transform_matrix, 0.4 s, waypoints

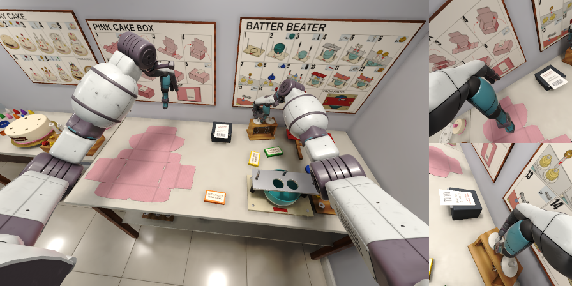R 907 -158 137, 0 0 -100, 70 71 0, 9, tips 22 37 153, 23 79 155, 8 55 93. L 743 286 348, 0 0 -100, -100 0 0, 119, tips 21 13 152, 30 -130 154, 6 -130 154. Base. Camera 107 9 748, 68 8 -73, 12 -99 0
right matrix: -0.712 0.702 -0.001 0.907 0.702 0.712 0.002 -0.158 0.002 0.001 -1.000 0.137; gripper: 0.009; thumb: 0.022 0.037 0.153; index: 0.023 0.079 0.155; middle: 0.008 0.055 0.093
left matrix: 0.000 -1.000 0.000 0.743 -1.000 0.000 0.000 0.286 0.000 0.000 -1.000 0.348; gripper: 0.119; thumb: 0.021 0.013 0.152; index: 0.030 -0.130 0.154; middle: 0.006 -0.130 0.154
base: 0.000 0.000 0.000

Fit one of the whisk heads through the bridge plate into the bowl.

right matrix: -0.702 0.712 0.005 0.906 0.712 0.702 0.001 -0.158 -0.003 0.004 -1.000 0.138; gripper: 0.000; thumb: 0.021 0.046 0.153; index: 0.024 0.073 0.155
left matrix: 0.000 -1.000 0.000 0.743 -1.000 0.000 0.000 0.287 0.000 0.000 -1.000 0.348
